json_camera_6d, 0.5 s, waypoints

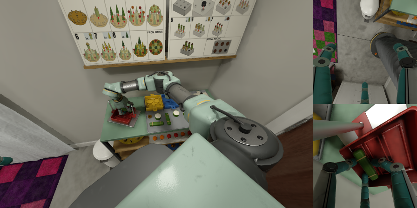R -222 36 759, 6 46 88, -96 27 -8, 40, tips 0 -30 146, 23 13 145, -24 14 146. L -441 193 224, 0 67 75, 64 -57 51, 142, tips 0 82 147, 71 -41 147, -71 -41 147. Base. Head -39 48. Camera 633, 0 -67 -74
{"right": {"position": [-0.222, 0.036, 0.759], "rotation": [0.279, 0.843, -0.460, -0.959, 0.272, -0.083], "gripper": 0.040, "thumb": [0.000, -0.030, 0.146], "index": [0.023, 0.013, 0.145], "middle": [-0.024, 0.014, 0.146]}, "left": {"position": [-0.441, 0.193, 0.224], "rotation": [-0.766, -0.478, 0.429, 0.642, -0.571, 0.511], "gripper": 0.142, "thumb": [0.000, 0.082, 0.147], "index": [0.071, -0.041, 0.147], "middle": [-0.071, -0.041, 0.147]}, "base": [0.000, 0.000, 0.000], "head": [-0.684, 0.837]}

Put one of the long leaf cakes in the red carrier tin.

{"right": {"position": [-0.221, 0.020, 0.743], "rotation": [0.278, 0.843, -0.459, -0.959, 0.272, -0.081], "gripper": 0.057, "thumb": [0.000, -0.033, 0.147], "index": [0.031, 0.018, 0.148], "middle": [-0.031, 0.018, 0.147]}, "left": {"position": [-0.441, 0.193, 0.225], "rotation": [-0.766, -0.478, 0.429, 0.642, -0.571, 0.511], "gripper": 0.142, "thumb": [0.000, 0.082, 0.147], "index": [0.071, -0.041, 0.147], "middle": [-0.071, -0.041, 0.147]}, "base": [0.000, 0.000, 0.000], "head": [-0.683, 0.837]}
